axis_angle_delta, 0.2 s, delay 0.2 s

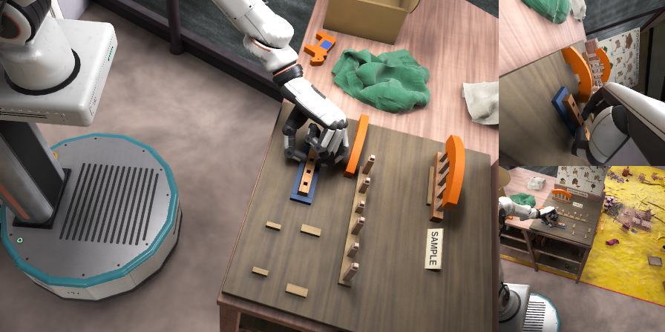R 700 -197 34, -6 -63 -78, 97 -21 10, 8, tips 24 45 154, 26 85 157, 9 64 89, -15 61 79, -31 59 72. Base. Camera 554 -720 838, 1 54 -84, 100 6 5

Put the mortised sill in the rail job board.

position: 0.0 -0.1 1.4; gripper: 1.6; thumb: 0.1 -0.4 0.0; index: -0.1 0.6 0.0; middle: 0.0 -0.1 0.9; ring: 0.0 -0.3 0.8; little: 0.1 -0.2 0.7
base: 0.0 0.0 0.0
